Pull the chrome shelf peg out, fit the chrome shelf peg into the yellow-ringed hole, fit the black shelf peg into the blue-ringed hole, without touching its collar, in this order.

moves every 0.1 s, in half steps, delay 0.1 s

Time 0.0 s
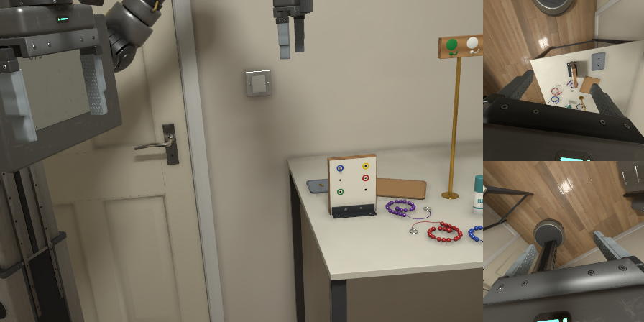C518 R447530382500600500464500407110e385455373 L526530517500600500536500593110e483456564

hold
B504500500
B513500500
B525500500
B538500500
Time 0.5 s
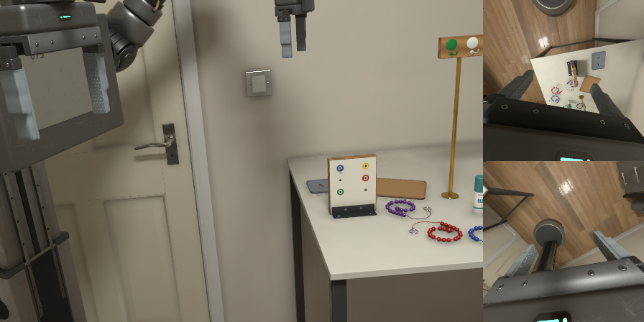C518 R449529381500600499464500407110e387455372 L528529516500600500536500593110e485456563

B548500500
B555500500
B560500500
B563500500
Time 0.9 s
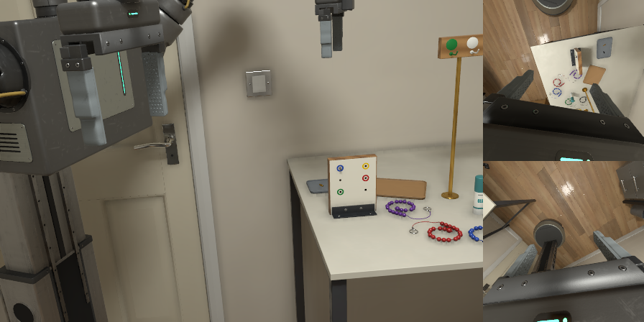C518 R471530372500600500464500407110e405455365 L550530508500600500536500593110e503456556

B560500500
B558500500
B551500500
B543500500
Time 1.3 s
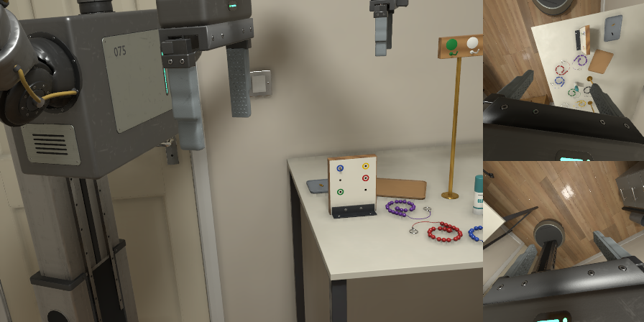C518 R495530363500600500464500407110e430455356 L574530498500600500536500593110e528456546

B531500500
B519500500
hold
hold
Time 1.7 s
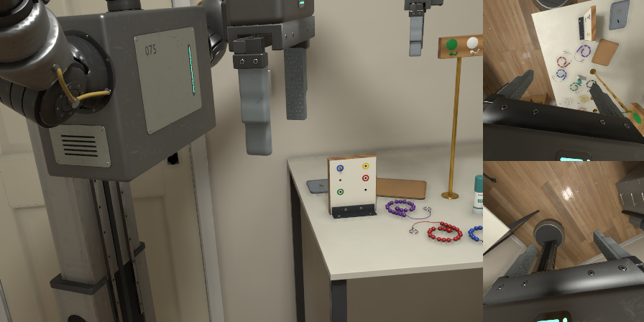C518 R507530358499600500464500407110e443455351 L586531494499600500536500593110e541456541

hold
hold
hold
L508504497
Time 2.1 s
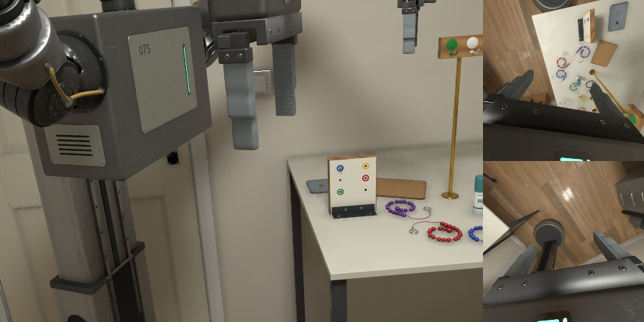C518 R505529359500600500464500407110e443455351 L584530495500600500536500593110e541456541

hold
hold
hold
R496498502
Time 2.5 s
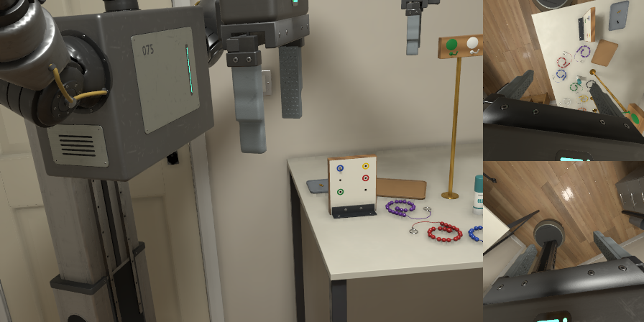C518 R506530359500600500464500407110e443455351 L585530494500600500536500593110e541456541

L500502500500500500460
L496518502504506504460
L485540509509516507460
L471564517515528511460
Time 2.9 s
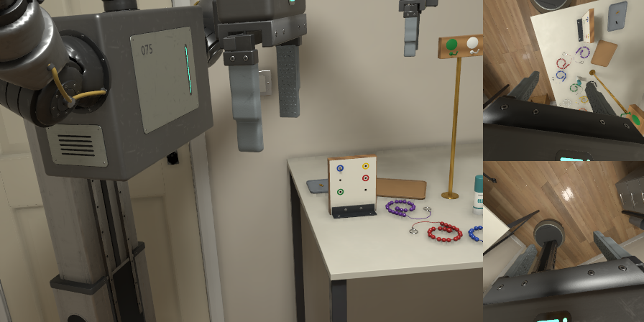C518 R505530359500600500464500407110e443455351 L584532495498600502539499592083e542456541

L462582522519538514460
L456596524524542516460e523528466
L456600524526544516468e522530458
L458600526526544518500e523536452
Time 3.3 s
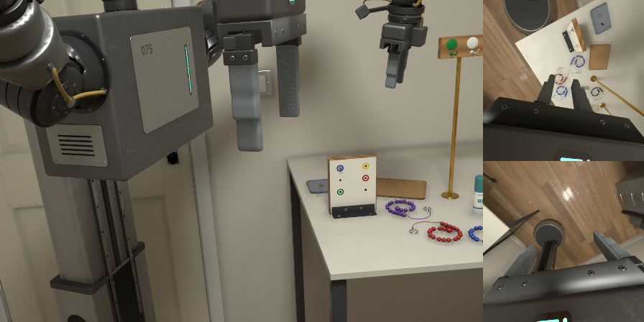C518 R505530359500600500464500407110e443455351 L576550499491598518563491577025e546461537

L458598524524544518500e525542447
L458598526524544518500
L458598528524544516500
L458598526524544516500
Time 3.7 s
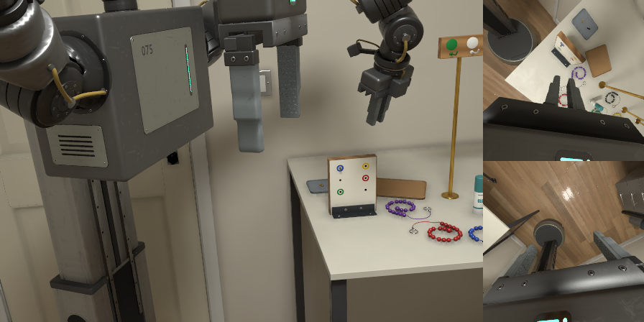C518 R505530359500600500464500407110e443455351 L567571505488592538585489552015e551470526

R500500500 L460598524524544518500
L462594524524542516500e510568421
L466586521521538514500
L473568517517532512500
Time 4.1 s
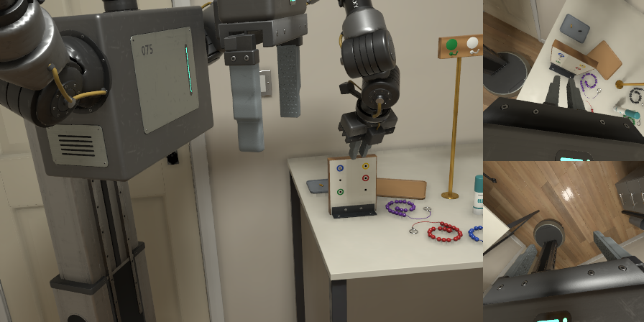C518 R506530359500600500464500407110e443455351 L559591510492582557597494522015e555484511

L479554514513524511500
L485538511511518505500
L491524507506512503500
L494512503
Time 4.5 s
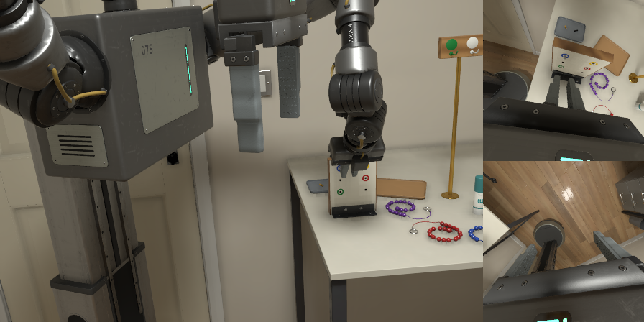C518 R506530359500600500464500407110e443455351 L555602512498576565600499505015e556496501

hold
L498502500500500500500
hold
hold
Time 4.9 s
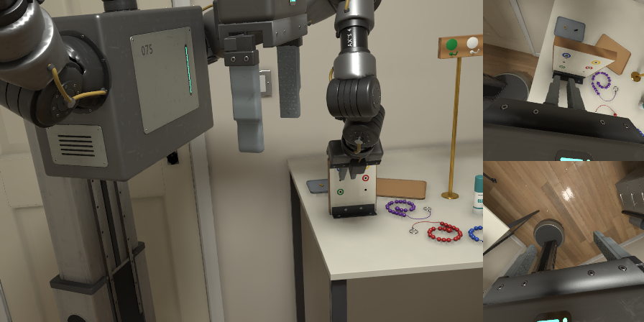C518 R505530359500600500464500407110e443455351 L555603512498576565600500503015e556497500

L499502514
L497504526e512508523
L495506537e520516538
L494506541500502500500e520516540
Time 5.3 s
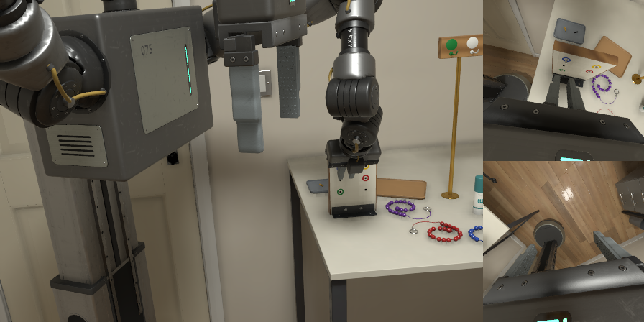C518 R505530359500600500464500407110e443455351 L554604517498576565600500503015e558499504

L497504536e513506529
L498502526
L500500516
L499498508
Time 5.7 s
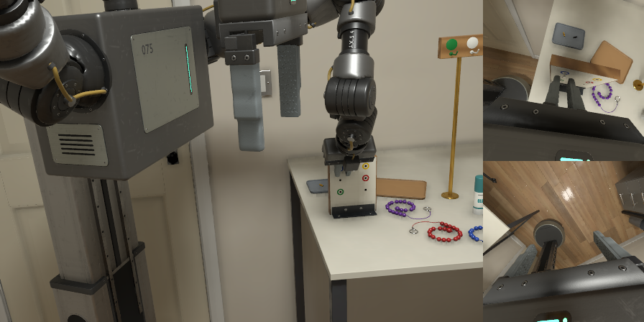C518 R506530359500600500464500407110e443455351 L554604523498576565600500502015e560500508

hold
hold
hold
L500500502500500500485
hold
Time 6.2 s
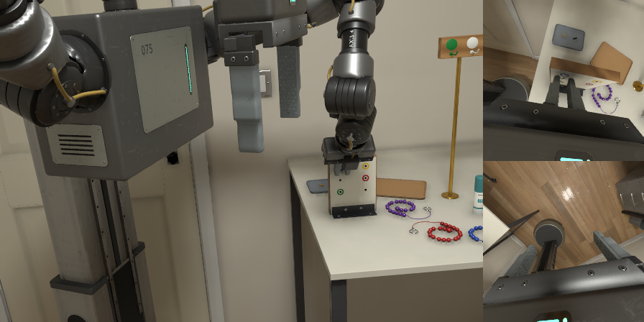C518 R506530359500600500464500407110e443455350 L554604523498575566600500502015e560499509

L498500500
hold
hold
hold
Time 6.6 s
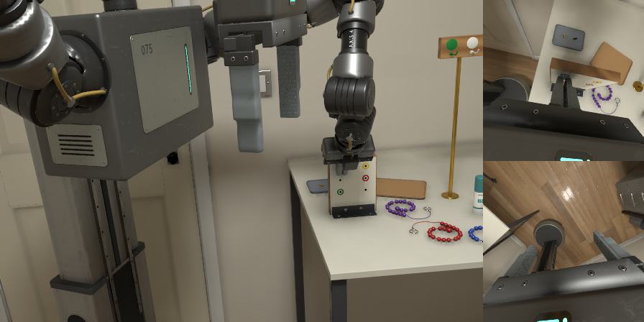C518 R505530359500600500464500407110e443455351 L553604523499575566600500502004e560499509

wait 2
L499500494
L501500490
L501500486
L500500484
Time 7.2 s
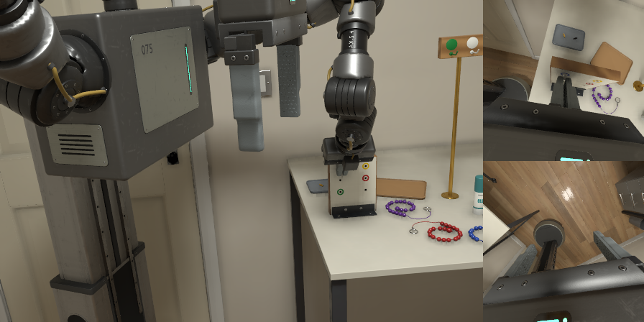C518 R505530359500600500464500407110e443455351 L553604523498575566600500503003e560500509

L500500484
L501500488
hold
hold
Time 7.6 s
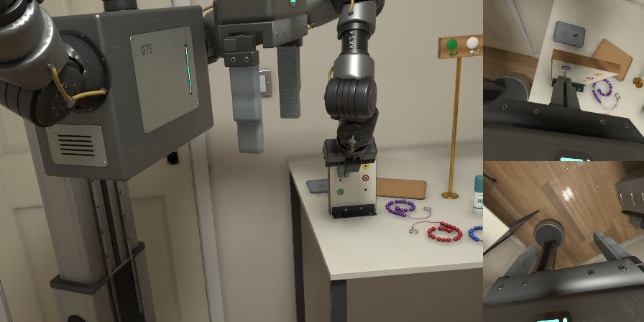C518 R505530359500600500464500407110e443455351 L554604519498575566600500502003e559500506

hold
hold
hold
L520500498
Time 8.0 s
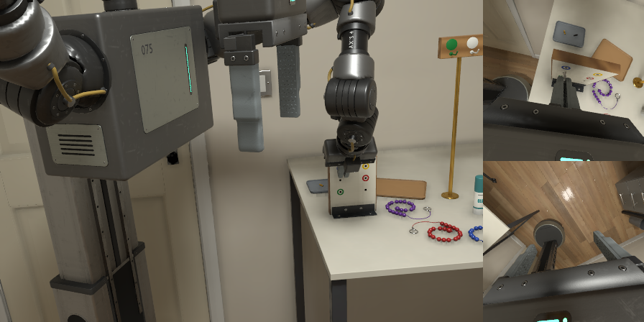C518 R505530359500600500464500407110e443455351 L554604519498575566600500502003e559500506

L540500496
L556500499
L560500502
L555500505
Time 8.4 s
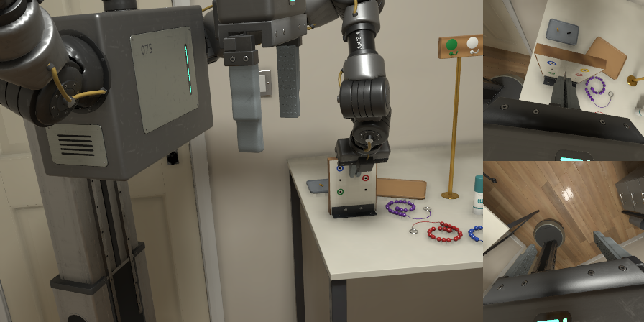C518 R505530359500600500464500407110e443455351 L562604519498575566600500503003e559500507

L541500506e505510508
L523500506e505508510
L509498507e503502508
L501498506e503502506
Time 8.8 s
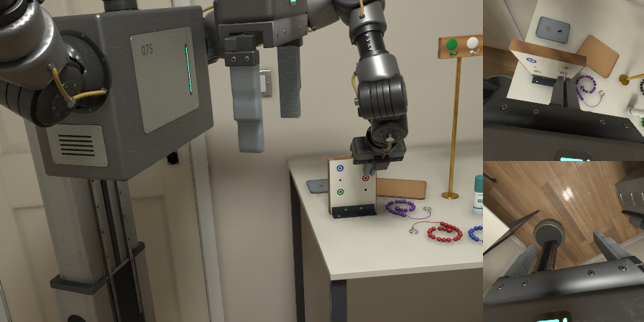C518 R506530359500600500464500407110e443455351 L570604520498575566600500503003e560502508

Le500500500
hold
hold
hold
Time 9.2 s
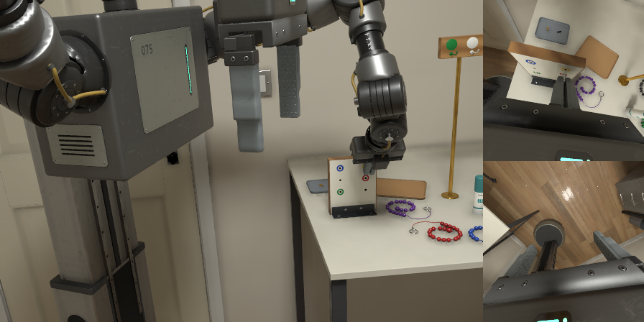C518 R505530359500600500464500407110e443455351 L570604521498575566600500502003e560502509

L500500502
L499500506
L499500508
L499500508
L501500506
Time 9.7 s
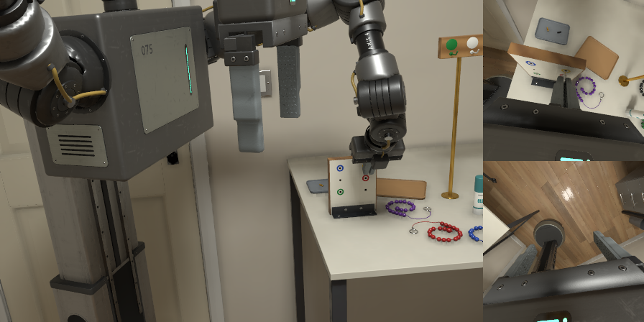C518 R505530359500600500464500407110e443455351 L569604522498575566600500502003e561501510

L501500508
L501500510
L499500512504502500500
L499500514504500500500
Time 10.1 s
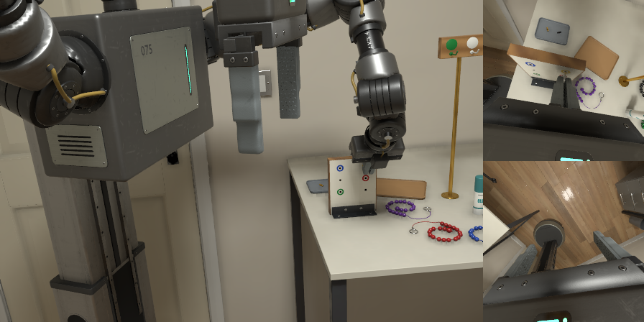C518 R505530358500600500464500407110e443455351 L569604522498576565600500502003e561501511

L500500516500498500500
hold
L500500518
hold
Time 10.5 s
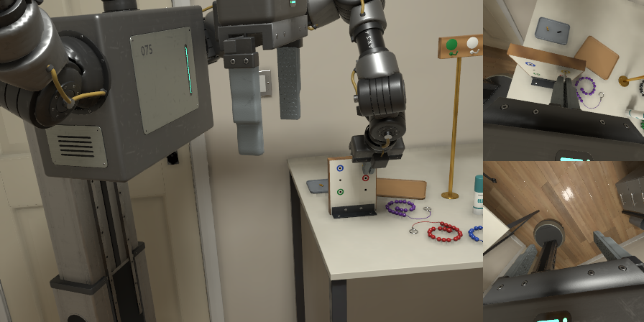C518 R505530358500600500464500407110e443455351 L569604522498576565600500502003e561501512

L500500520
hold
L501500506500500500500
L500502502500500500500
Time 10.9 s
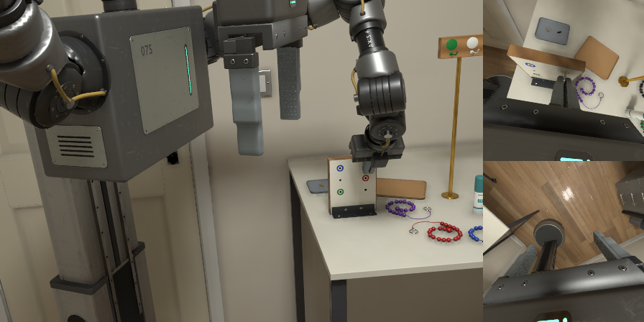C518 R505530358500600500464500407110e443455351 L569604523498576565600500503004e561501512

hold
L500502502
R498500498
hold
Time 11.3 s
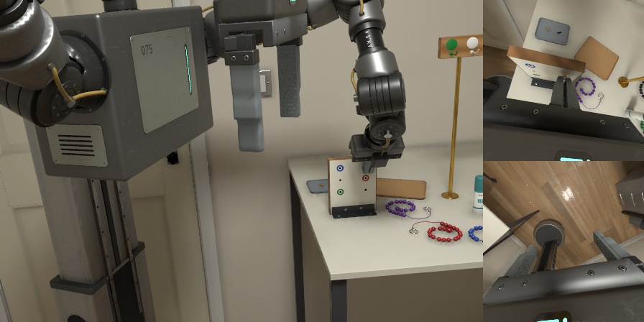C518 R506530359500600500464500407110e443455351 L569604523498576565600500503003e561501511

L502500502500500500500
L501500506506502499500
L501502510512504501500e498520482
L501502512512500501500e501524488
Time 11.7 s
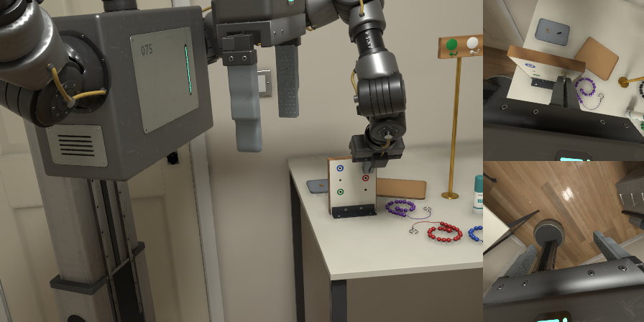C518 R505530359500600500464500407110e443455350 L569604523499575566600500502003e561501510

L501500514508494499500e504518502
R503498506 L501500514498494498500e506502516
L501498514492496499500
L501498512488500499500
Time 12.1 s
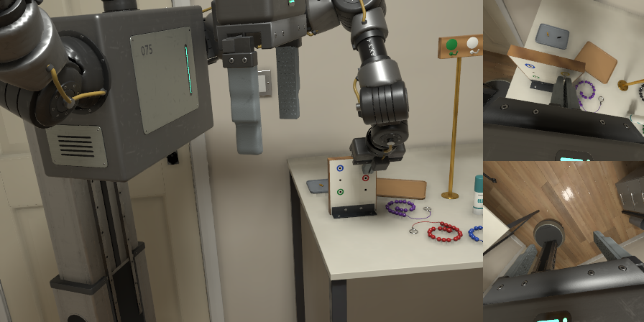C518 R505530358500600500464500407110e443455351 L569604523497573568600500504003e561503511

L501498512488504499500
L501498514496506500500
L501500514506508499500
L502500516512502499500
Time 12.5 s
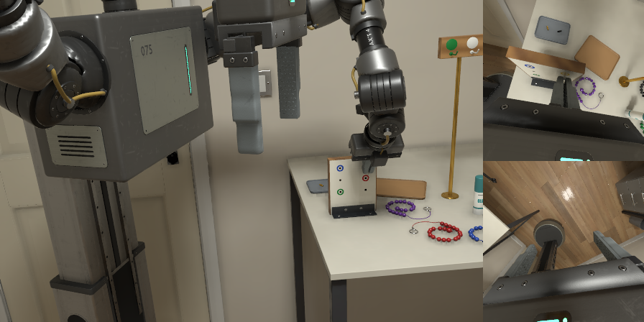C518 R505530358500600500464500407110e443455351 L569604523498578563600500502003e562501515

L501500512512498499500
L501500510506496501500
L501498510500498500500
L501498508
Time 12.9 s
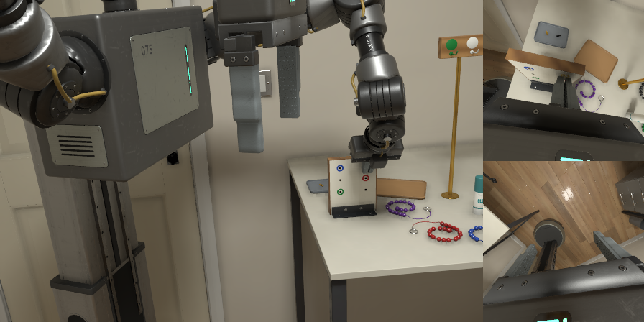C518 R506530358500600500464500407110e443455351 L569604524498574567600501503003e562503513

R498498504
hold
hold
L502500504
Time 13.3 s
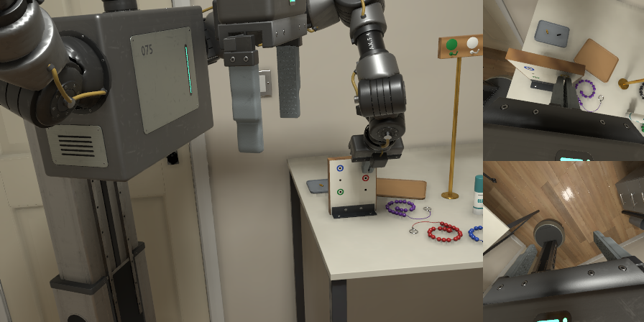C518 R505530359500600500464500407110e443455351 L569604524498575566600500503003e562503513

L502500500
hold
L502498502
hold
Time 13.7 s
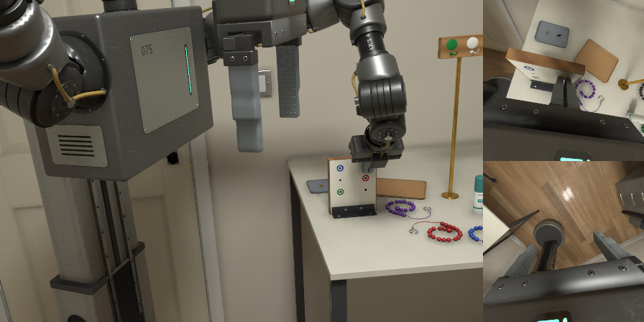C518 R505530359500600500464500407110e443455351 L569604524498575567600500503003e562503512

hold
hold
hold
L502498502502502500512
hold
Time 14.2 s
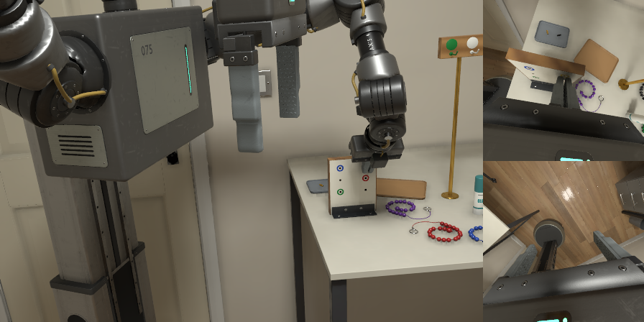C518 R505530359500600500464500407110e443455351 L569604524498575566600500503003e562503513

hold
L500500500500500500500
hold
hold
hold
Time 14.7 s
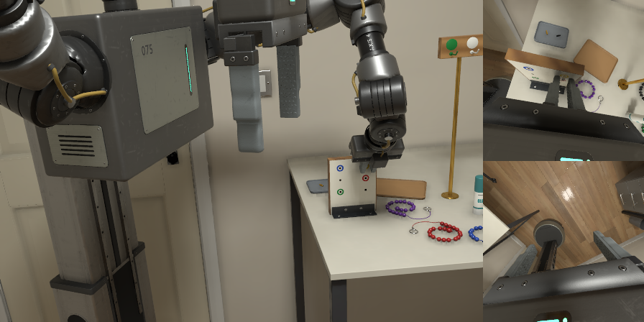C518 R505530359500600500464500407110e443455351 L570604524498574567600500503015e562503512

hold
L500488478498502500500
L500472458496506502500
R500500500 L499438468487520507500
L496412498477534512500
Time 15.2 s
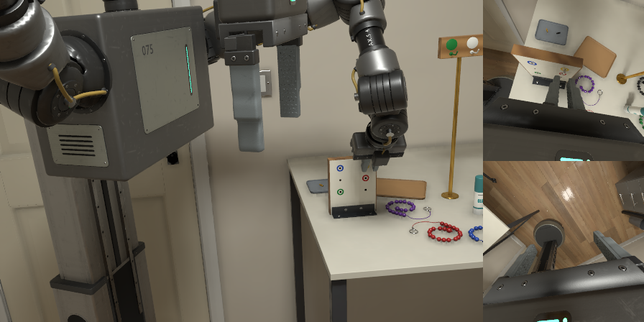C518 R506530359500600500464500407110e443455351 L570600519499576565600502499015e561501510

L490418543471540515500e487390620
L485444578471542517500
L481468600471540517500
L480486606471540517500e477480699
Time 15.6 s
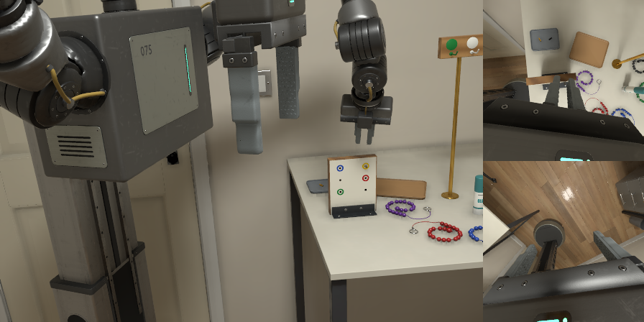C518 R505530359500600500464500407110e443455351 L567585529508588548595509469015e558481532

L480512602471540517500e472522710
L479540594473540515500e465566704
R498500498 L480568582475536512500e461594677
L479586574479534512500e453616659
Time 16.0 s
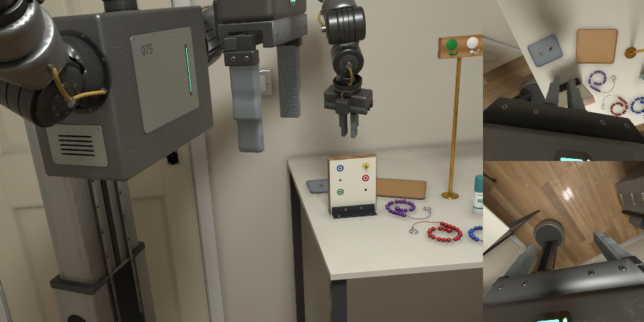C518 R505530359500600500464500407110e443455351 L563590549508596526581509441015e552484574

L480594568479532512500e439628640
R502500500 L480594568479532512500e422630628
L482590566479530510500e414608607
L482582562481528508500e421580580
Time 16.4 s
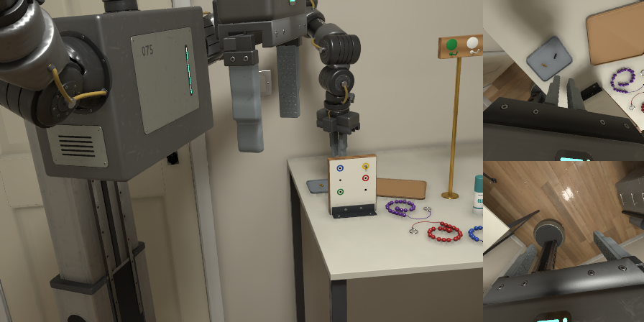C518 R506530359500600500464500407110e443455351 L559609563503600509564505423015e539510604

Re502500500 L488568545486520505500e448554545
L492554525492512503500e475532516
L497540508e492520503
L500528500498502500500
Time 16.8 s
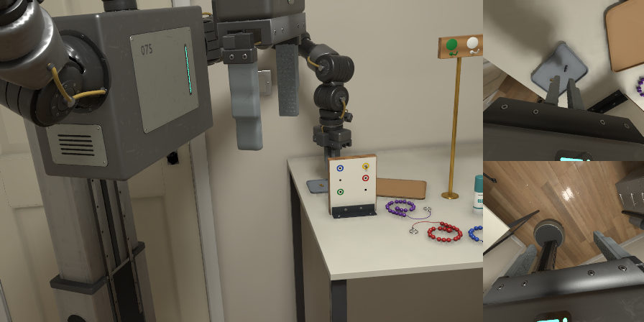C518 R505530359500600500464500407110e443455351 L556623572500600501554501416015e528522615

L502514498
hold
hold
R498500500 L500498498
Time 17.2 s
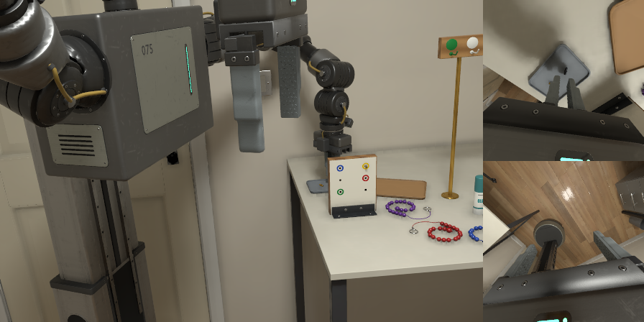C518 R506530359500600500464500407110e443455350 L557626572500600500554500416015e528524615

hold
R500500498 L500506498
L500520496
L500530498500502500500
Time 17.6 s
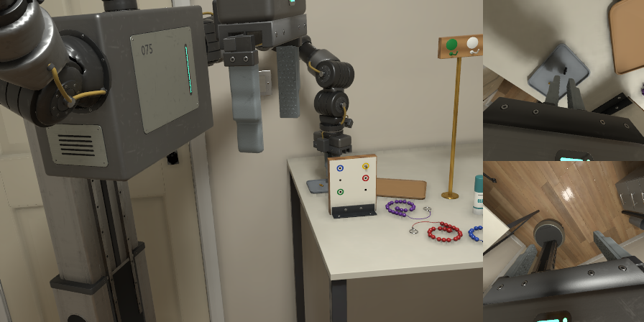C518 R505530359500600500464500407110e443455350 L557627571500600500554500416015e529524614

L500530500
L500524500
R500500500 L498514500
R500500500 L498506500
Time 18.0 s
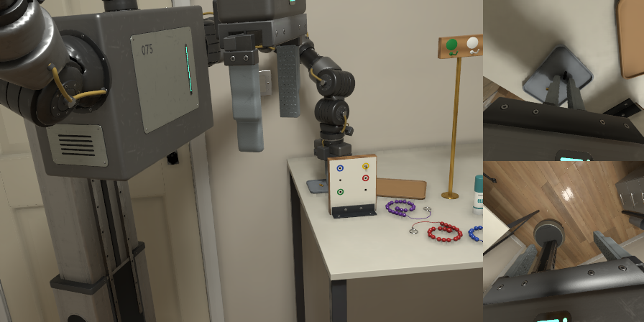C518 R505530359500600500464500407110e443455350 L557632571500600500553500415015e531526612

hold
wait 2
L500500500500500500497
L500500500500500500496
hold
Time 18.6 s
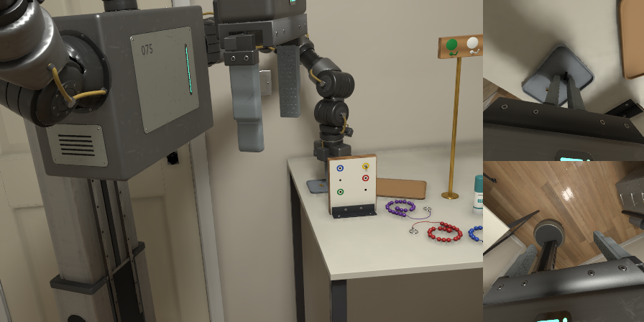C518 R506530359500600500464500407110e443455350 L556633571500600500553500415015e530526613

hold
L500498500500500500497
hold
L500500500500500500497
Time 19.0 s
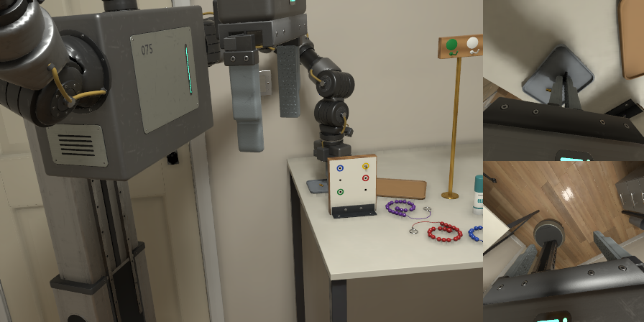C518 R505530359500600500464500407110e443455350 L556632571500600500553500415007e530526613

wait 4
L500500500500500500509
hold
hold
hold
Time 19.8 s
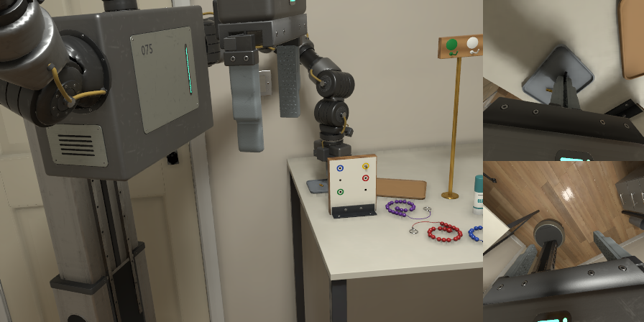C518 R505530359500600500464500407110e443455350 L556632571500600500553500415004e530526613

hold
hold
L500470498500498500504
L499440492500494500500
L498422474500476500500
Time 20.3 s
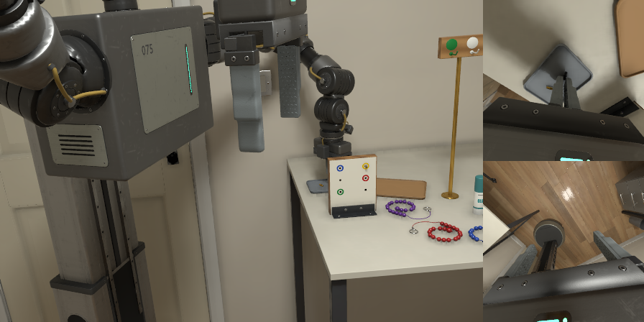C518 R506530359500600500464500407110e443455350 L557628571500600500554500416005e530525613

L496420454502456502500
L496420440502446502500
L498426436500442502500
L498428436500440500500
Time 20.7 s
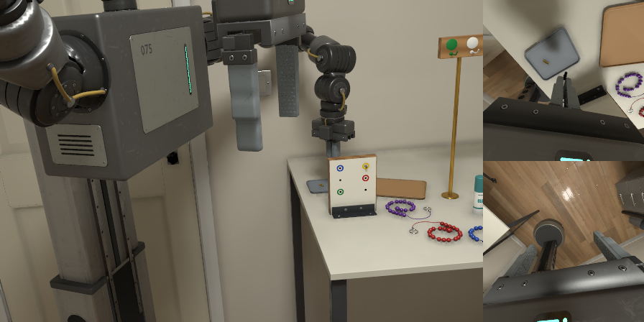C518 R505530359500600500464500407110e443455351 L556610560500600500580500440004e533520611

L496428436500440500500e540456460
L494428436500442500500e543438450
L494428436500442502500e539428450
L495432424500446502500e544422434
